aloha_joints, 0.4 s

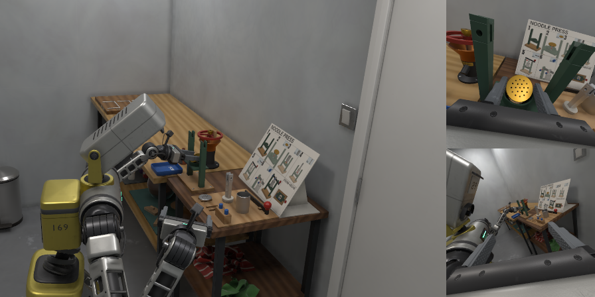R joints 7 50 48 124 -40 85 -17, 275 -269 1110, 25 97 -7, 95 -26 -15, 110. L joints -13 47 43 112 -126 46 -1, 460 553 960, 96 19 -21, 19 -98 0, 54. Torso joints 295. Base. Camera 41 -1432 1746, 25 91 -34, 97 -24 7
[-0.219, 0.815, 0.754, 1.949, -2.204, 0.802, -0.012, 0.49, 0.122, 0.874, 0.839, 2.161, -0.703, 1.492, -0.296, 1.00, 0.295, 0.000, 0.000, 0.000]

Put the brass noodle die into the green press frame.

[-0.247, 0.785, 0.744, 1.943, -2.199, 0.729, -0.040, 0.40, 0.122, 0.874, 0.839, 2.160, -0.703, 1.492, -0.296, 1.00, 0.295, 0.000, 0.000, 0.000]
